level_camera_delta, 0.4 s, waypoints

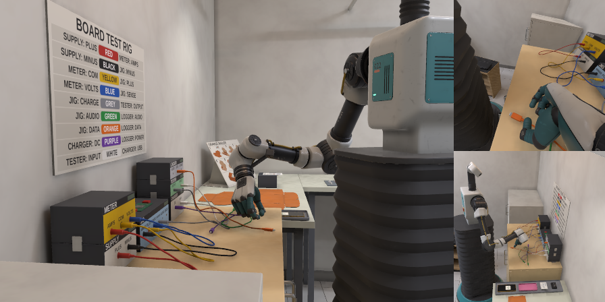R 98 294 1112, 40 90 -17, -39 0 -92, 11, tips 17 28 106, 17 66 108, 6 43 74, -10 40 66, -21 39 59. Base. Camera 1198, 0 8 100, 100 1 0

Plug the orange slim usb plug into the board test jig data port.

R520542495501506500500t500500500i500500499m500500500r500500500l500500500 B500500500
